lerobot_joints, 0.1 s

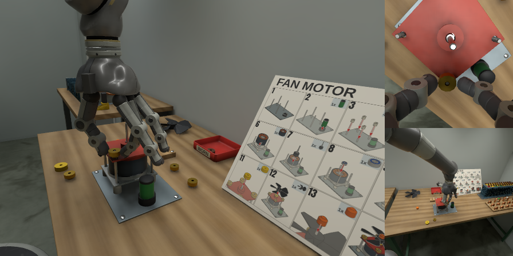R joints 35 27 -23 99 -5 64 -27, 399 -447 916, 2 -4 -100, 61 -79 4, 26, tips 0 -27 176, 30 96 176, 0 22 178, -30 100 175. Torso joints 658. Camera 223 -852 1111, 66 67 -33, 73 -69 5
{"j1.pos": 34.6, "j2.pos": 26.7, "j3.pos": -23.2, "j4.pos": 98.6, "j5.pos": -4.8, "j6.pos": 64.2, "j7.pos": -27.3, "grip.pos": 17, "thumb_x.pos": 0.0, "thumb_y.pos": -27.3, "thumb_z.pos": 176.2, "index_x.pos": 30.3, "index_y.pos": 95.5, "index_z.pos": 175.7, "middle_x.pos": 0.0, "middle_y.pos": 21.5, "middle_z.pos": 177.9, "ring_x.pos": -30.3, "ring_y.pos": 100.4, "ring_z.pos": 174.9, "t1.pos": 657.5}

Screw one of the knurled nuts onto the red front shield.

{"j1.pos": 34.6, "j2.pos": 26.7, "j3.pos": -23.2, "j4.pos": 98.5, "j5.pos": -4.8, "j6.pos": 64.2, "j7.pos": -27.3, "grip.pos": 18, "thumb_x.pos": 0.0, "thumb_y.pos": -26.3, "thumb_z.pos": 176.2, "index_x.pos": 30.3, "index_y.pos": 115.5, "index_z.pos": 164.7, "middle_x.pos": 0.0, "middle_y.pos": 23.6, "middle_z.pos": 178.2, "ring_x.pos": -30.3, "ring_y.pos": 113.4, "ring_z.pos": 166.9, "t1.pos": 657.5}
